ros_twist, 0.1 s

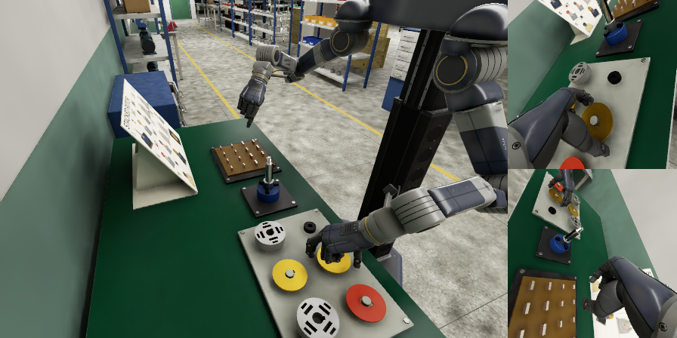R 466 -179 178, 28 -8 -96, 50 86 8, 20, tips 15 22 124, 16 71 125, 6 43 74, -10 40 66, -21 39 60. L 427 310 21, 0 0 -100, -76 65 0, 91, tips 15 6 124, 24 -100 125, 6 -100 125, -10 -41 66, -21 -39 59. Base. Camera 745 612 564, -28 -77 -58, -94 35 -1

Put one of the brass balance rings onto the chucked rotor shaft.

right_twist: {linear: {x: -0.021, y: 0.046, z: -0.161}, angular: {x: -0.21, y: -0.10, z: 0.65}}
right_gripper: {position: 0.020}
right_thumb: {thumb_x: 0.000, thumb_y: 0.000, thumb_z: 0.000}
right_index: {index_x: 0.000, index_y: 0.000, index_z: 0.000}
right_middle: {middle_x: 0.000, middle_y: 0.000, middle_z: 0.000}
right_ring: {ring_x: 0.000, ring_y: 0.000, ring_z: 0.000}
right_little: {little_x: 0.000, little_y: 0.000, little_z: 0.000}
left_twist: {linear: {x: 0.008, y: 0.001, z: -0.008}, angular: {x: 0.00, y: 0.00, z: 0.00}}
left_gripper: {position: 0.091}
left_thumb: {thumb_x: 0.000, thumb_y: 0.000, thumb_z: 0.000}
left_index: {index_x: 0.000, index_y: 0.000, index_z: 0.000}
left_middle: {middle_x: 0.000, middle_y: 0.000, middle_z: 0.000}
left_ring: {ring_x: 0.000, ring_y: 0.000, ring_z: 0.000}
left_little: {little_x: 0.000, little_y: 0.000, little_z: 0.000}
cmd_vel: {linear: {x: 0.000, y: 0.000}, angular: {z: 0.00}}
